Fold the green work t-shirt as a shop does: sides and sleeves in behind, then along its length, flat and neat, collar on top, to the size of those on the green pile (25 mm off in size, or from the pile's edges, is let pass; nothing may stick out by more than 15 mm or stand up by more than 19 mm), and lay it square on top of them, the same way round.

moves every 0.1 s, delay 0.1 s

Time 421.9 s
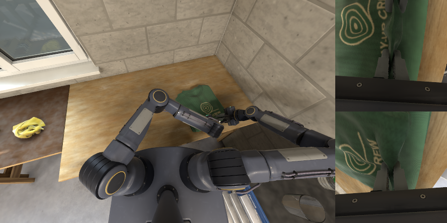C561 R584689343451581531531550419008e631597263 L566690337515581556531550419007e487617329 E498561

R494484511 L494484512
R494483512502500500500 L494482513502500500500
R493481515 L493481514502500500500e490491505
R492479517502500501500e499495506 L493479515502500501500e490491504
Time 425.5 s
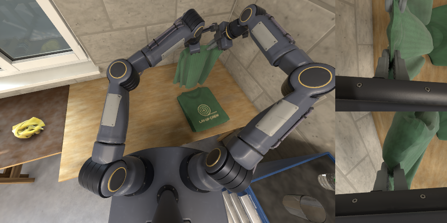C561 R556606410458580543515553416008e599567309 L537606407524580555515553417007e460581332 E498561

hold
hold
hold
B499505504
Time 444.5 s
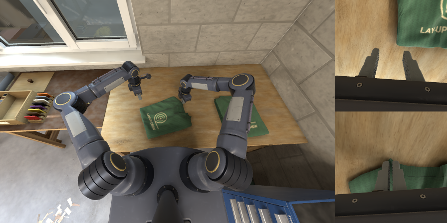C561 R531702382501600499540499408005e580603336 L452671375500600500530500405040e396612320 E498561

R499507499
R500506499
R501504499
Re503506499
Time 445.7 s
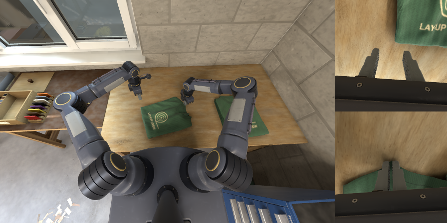C561 R535706381500600500544500410005e584605334 L452671375500600500530500405040e396612320 E498561

R513501496500499500500
R513501496500498500500
R511501497
R508500497500499499500
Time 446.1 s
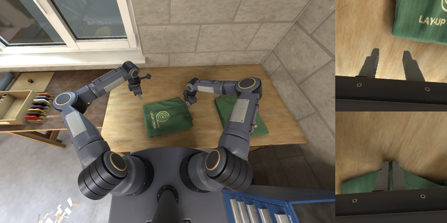C561 R541706379500600500547500412005e587604333 L452671375500600500530500405040e396612320 E498561

R505497498500497499500
R501493500500496500500
R497490504500495500500
R493488507500494500500
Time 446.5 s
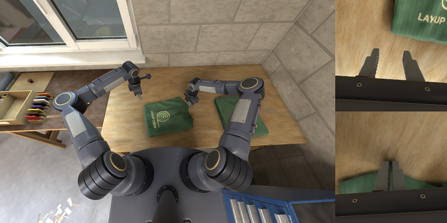C561 R543704379500600500550500414005e589603332 L452671375500600500530500405040e396612320 E498561

R490487510500493500500
R489485512500492500500
R488484513500492500500
R489485513500492500500
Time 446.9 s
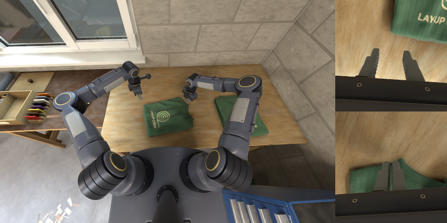C561 R540700383500600500558500419005e585602333 L452671375500600500530500405040e396612320 E498561

R490487510500493500500
R493490507500495500500e494504503
R496495504
hold
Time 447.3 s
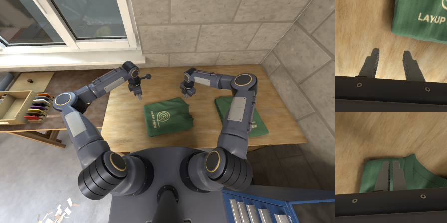C561 R535693389500600499567499426005e581601335 L452671374500600500530500405040e396612320 E498561

R500499499
hold
hold
R499503500500500500530
R497507501
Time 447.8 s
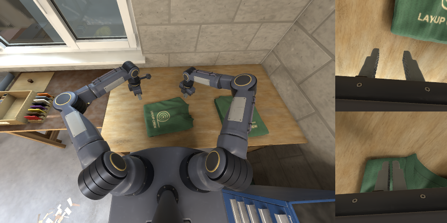C561 R534693389500600499567499426005e581602335 L452671374500600500530500405040e396612320 E498561

R495510501
R495511501
R495511501501501500500
R494511501
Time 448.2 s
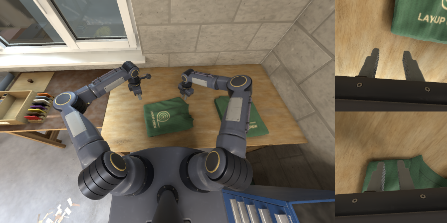C561 R532698390500600499567499426028e579605336 L452671374500600500530500405040e396612320 E498561

R495510501
R496509501
R498509500
R500509500
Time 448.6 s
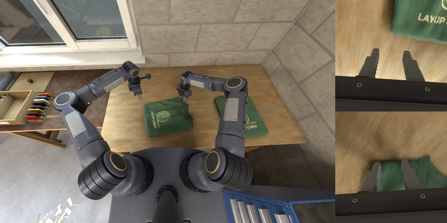C561 R530703391500600500567500426035e576608337 L452671374500600500530500405040e396612320 E498561

R501507499
R500505498
R500503499
R500502499
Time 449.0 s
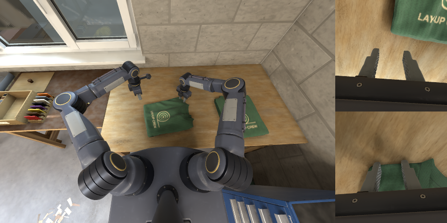C561 R530706391500600500567500426035e575610338 L452671375500600500530500405040e396612320 E498561

hold
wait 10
R500502498500500499497
hold
R500502499499500500500
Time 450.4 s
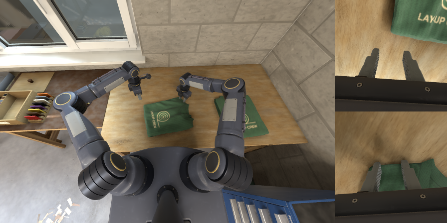C561 R530706391500600500567500426034e575610338 L452671375500600500530500405040e396612320 E498561

R501502498499500500497
R501502498
R501502498500500499497
hold
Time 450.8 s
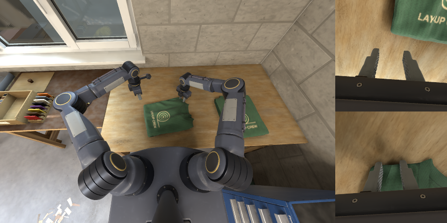C561 R530706391500600500567500426026e575610338 L452671375500600500530500405040e396612320 E498561

R501502498499500500497
hold
R501502498500500499497
R501502498500500499500
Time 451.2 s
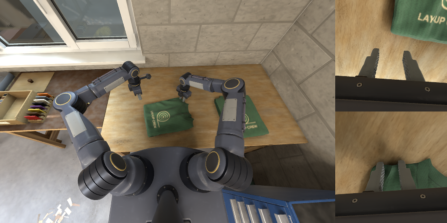C561 R530706391500600500567500425021e575610338 L452671375500600500530500405040e396612320 E498561

R501502498500500499497
hold
R502502498499500500497
hold
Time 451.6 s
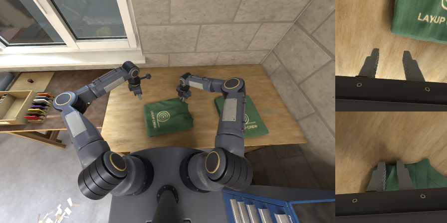C561 R530706391500600501567500425019e575610338 L452671375500600500530500405040e396612320 E498561

R501502498500500499497
R501502498500500499500
R501502498500500499497
hold
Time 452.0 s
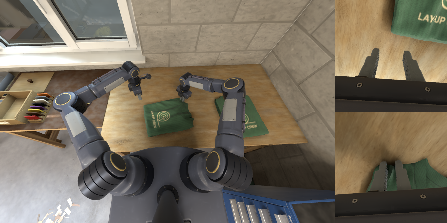C561 R530706391500600500567500425014e575610338 L452671375500600500530500405040e396612320 E498561

R501502498499500500497
hold
R501502498500500499497
hold
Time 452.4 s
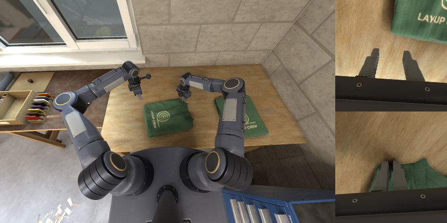C561 R530706391500600500566500425004e575610338 L452671375500600500530500405040e396612320 E498561

hold
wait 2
R501502498499500500507
hold
hold
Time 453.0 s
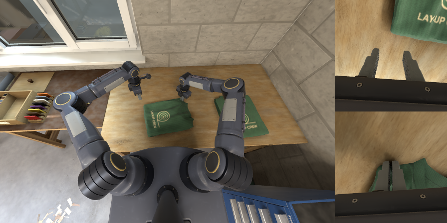C561 R530706391500600500566500425004e575610338 L452671375500600500530500405040e396612320 E498561

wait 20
R501502498500500500490
R501501498
R501494497500502499500
R500486495500504499500 L501499499
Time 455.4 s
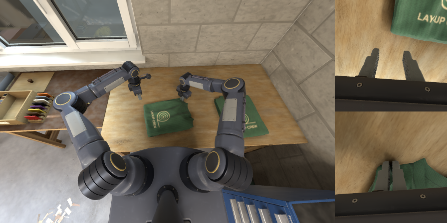C561 R530705391500600500566500425005e575610338 L452671375500600500530500405040e396612320 E498561

R498479494500505500500e505489498 L507500501
R498476493500506500500 L514502503500501500500
R498475491500507500500 L519503505
R496474489500507500500 L521503506500501500500e517504512
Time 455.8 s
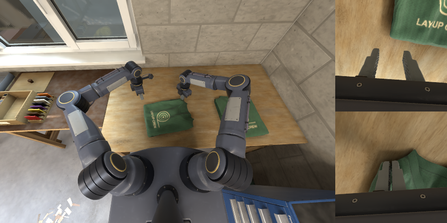C561 R529697388501600500560500420003e577605337 L456672376500600500529500404040e398612322 E498561

R494472486500507500500 L524504506e520506513
R493472482499507500500 L526504506500501500500e523506514
R492471479500508500500 L528504508501502500500e525506514
R491475475500508500500 L529505508501502500500
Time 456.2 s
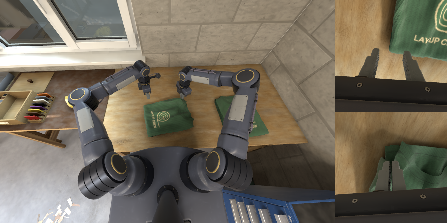C561 R527685382501600500551500414003e579595335 L467674379500600500528500404040e407614327 E498561

R490477474500508500500 L530505508
R491478473499508500500 L531505508500501500500
R493481473499507500500 L530504508500502500500e530506511
R494484472500507500500 L529504508
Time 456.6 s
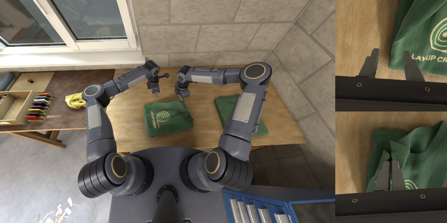C561 R523675371501600500540500408003e581584331 L480677383499600500526500403040e418615333 E498561

R495487471500507500500e505488492 L528505508501501500500
R497489472500507500500e505489492 L526504507501501500500
R498490472500507500500 L525504507500502500500
R497492474499506500500 L523503506
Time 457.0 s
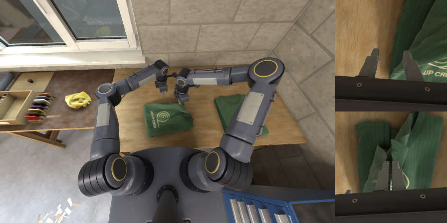C561 R521670359501600501530500405003e582577327 L492678387499600500524500403040e431617336 E498561

R497494477499506500500 L520503505501501499500
R498496480500505500500 L516502504501501499500
R499498488500503500500 L508501502
L502500500
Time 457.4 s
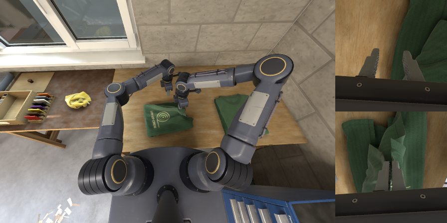C561 R520667350501600500522500403003e583571324 L500680389500600500522500402040e440617338 E498561

hold
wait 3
R499499499 L499499499
hold
hold
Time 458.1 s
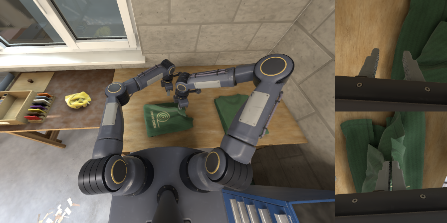C561 R520667350501600500522500402003e583571324 L500680389500600500522500402040e441617338 E498561

R499500499
hold
L499499499
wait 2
R499501496503501501500 L506501496500501500500
R499503492507503501500 L513503494
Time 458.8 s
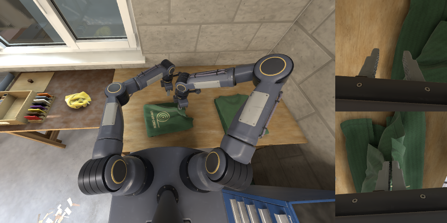C561 R519668350501600500522500402003e583571324 L500680389500600500522500402040e441617338 E498561

R499505489510504501500 L518505493500501500500
R499505488511504501500 L519507493500502500500e516508500
R498506487511504501500 L520510493
R498506486512504501500e493494499 L521512493500502500500
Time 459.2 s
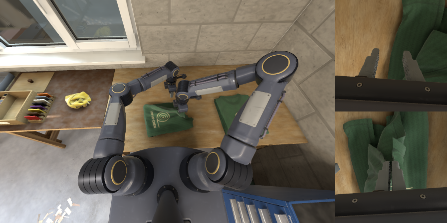C561 R519670346499599513517513402003e581567322 L507682387500600500520500402040e446618338 E498561

R498506487512504501500 L520513493
R499506487511504502500 L519515493500502500500
R499504489510504501500 L517516494500502500500
R499503491508503501500 L514517495500502500500
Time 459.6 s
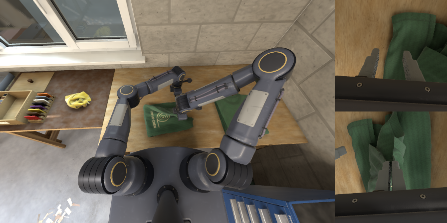C561 R518672341499596528511528405003e578565322 L515687384500600500518500402040e454622337 E498561

L512518496501502500500
R499500498501501500500 L511518496
L508517496500501500500
L506515497
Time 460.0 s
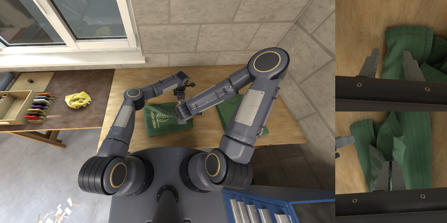C561 R518673338499593537508537407003e575566324 L522696383499600500515500401040e460625336 E498561

L503513498500501500500e507511496
L501513498
L499511499
L499508500
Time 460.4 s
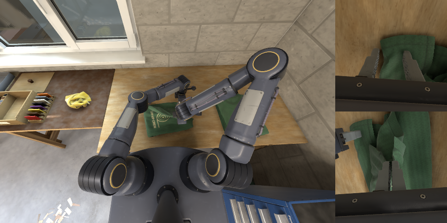C561 R518674338499593537508537407003e575566324 L524703382499600500513500401040e463630335 E498561

R500499499 L499504499
L499503499
hold
L499503499501500500500
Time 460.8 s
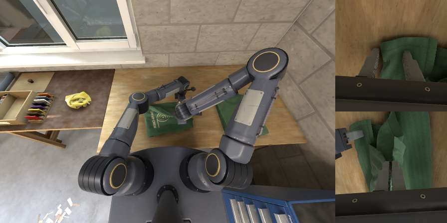C561 R518674339499593537508537407003e575566324 L524705382499600499513499401040e464630335 E498561

hold
hold
L499503499501500500497
hold
hold
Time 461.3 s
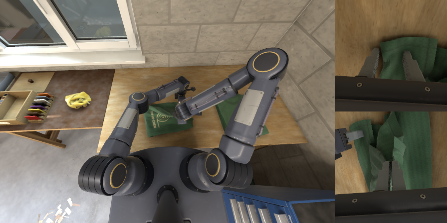C561 R518674339499593537507537407003e575566324 L524705382500600500513500401040e464630335 E498561

L499502500501500500497
hold
L499503500501500500497
hold
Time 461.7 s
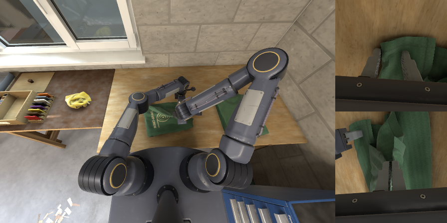C561 R518674339499593537508537407003e575566324 L524705382500600499513499401035e464630335 E498561

L499502500501499500497
hold
L499503500501500501497
hold
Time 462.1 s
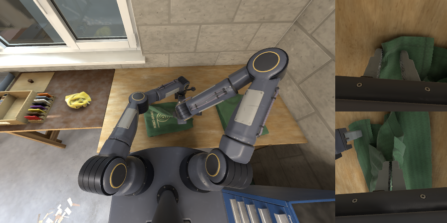C561 R518674339499593537508537407003e575566324 L524705382500600499513499401030e464630335 E498561

L498502500501500500497
hold
L499503500501500500497
hold
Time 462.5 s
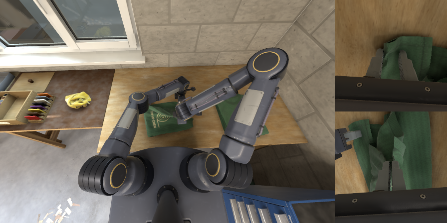C561 R518674339499593537508537407003e575566324 L524705382500600499513499401025e464630335 E498561

L499502500501500500497
hold
L498503500501500500497
hold
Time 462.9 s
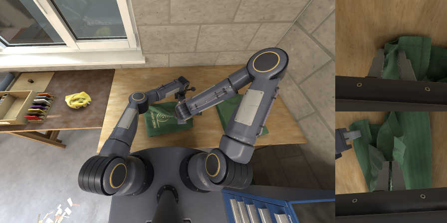C561 R518674339499593537508537407003e575566324 L524705382500600500513500401021e464630335 E498561

L498503500501500501497
hold
L499503499501499500497
hold
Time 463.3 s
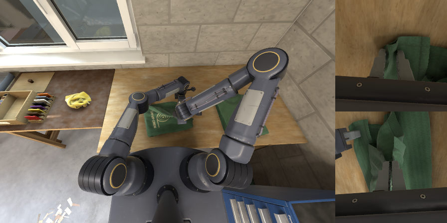C561 R518674339499593537508537407003e575566324 L524705382500600500513500401017e464630335 E498561

L498503500500500500497
hold
L499503500501500501497
hold
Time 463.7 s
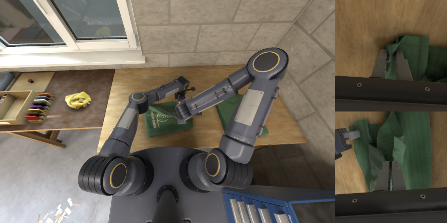C561 R518674339499593537507537407003e575566324 L524705382500600499513499401014e464630335 E498561

L498503500501500500497
hold
L498503499500500500497
hold
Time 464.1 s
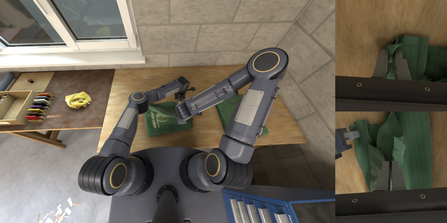C561 R518674339499593537508537407003e575566324 L524705382500600500513500401011e463630335 E498561

hold
hold
L499503499501500501497
hold
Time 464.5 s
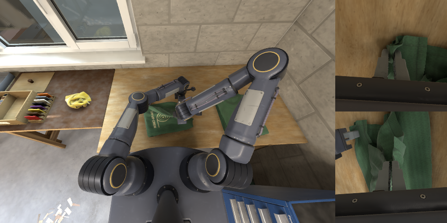C561 R518674339499593537507537407003e575566324 L524705382500600500513500401005e463630335 E498561

hold
L499503499500500500500
hold
L499503499500500500507
hold
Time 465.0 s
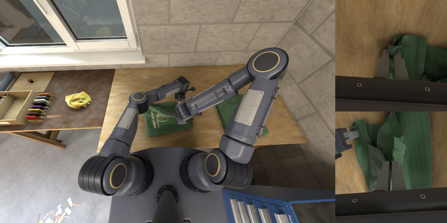C561 R518674339499593537508537407003e575566324 L524705382500600500513500401005e464630335 E498561

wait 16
L499503499501500500490
L499502499501499500500
R500498500 L498499500500497500500
R500496500 L498495501500494500500
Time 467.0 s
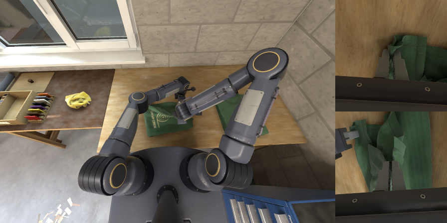C561 R518674339499593537508537407003e576566324 L524705382500600500514500401006e463630335 E498561

R500495500 L498491502501492500500
R500495500 L497488502501491500500
R501494501501500500500 L496487501501491500500
R502493502 L496487501501491500500
